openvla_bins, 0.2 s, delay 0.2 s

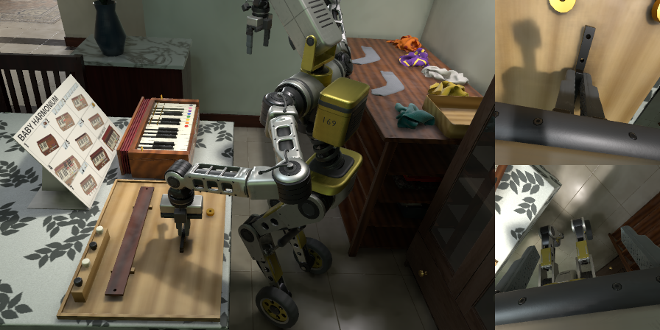R 41 -471 1438, -6 80 60, 57 -47 68, 110. L -184 190 1042, -6 79 60, 100 4 5, 9. Base. Camera 824, 6 -80 -60

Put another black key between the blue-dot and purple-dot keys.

128 128 128 128 128 128 255 129 108 117 127 127 126 0 128 128 128
